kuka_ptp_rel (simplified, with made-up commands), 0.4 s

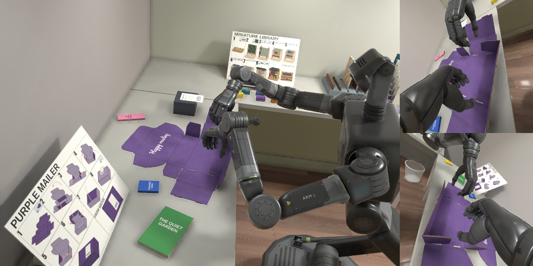R joints 77 33 -45 85 93 -77 -35, 576 -98 916, 6 20 -98, 23 95 21, 43, tips 16 18 125, 21 76 125, 4 76 125, -12 77 121, -28 79 109. L joints 74 29 -46 100 65 -86 7, 547 75 890, -1 1 -100, -66 75 1, 44, tips 15 -18 125, 21 -76 125, 4 -76 125, -12 -77 122, -28 -78 110. Torso joints 177. Base. Camera 367 1104 1658, 20 -81 -56, -95 -30 9

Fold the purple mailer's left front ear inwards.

R: PTP_REL {A1 0.83, A2 -8.28, A3 -7.52, A4 -4.02, A5 -5.01, A6 -3.47, A7 -2.37}
R: GRIP(42.7)
L: PTP_REL {A1 -3.37, A2 7.25, A3 1.85, A4 16.49, A5 -5.48, A6 -7.88, A7 21.77}
L: GRIP(43.8)
